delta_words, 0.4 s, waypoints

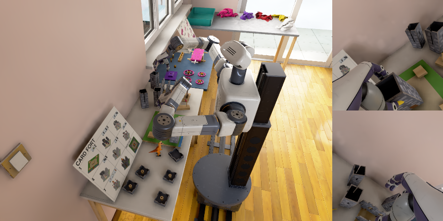R -47 788 1361, 0 100 -1, -97 0 25, 69, tips 15 5 125, 24 89 126, 7 89 125, -10 41 66, -22 39 59. L -16 866 1031, 0 100 1, 96 0 -26, 49, tips 15 -14 124, 23 -78 125, 7 -78 125, -10 -43 56, -22 -41 51. Base. Camera 1060, -1 65 76, 100 2 0

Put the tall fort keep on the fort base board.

R right 0 tipaway 1 open 1t500501500i500500500m500500500r500500499l500500500 L down 1 tipnear 1 ccw 1 open 17t500509500i500490500m500490500r500501502l500501501 B500500500
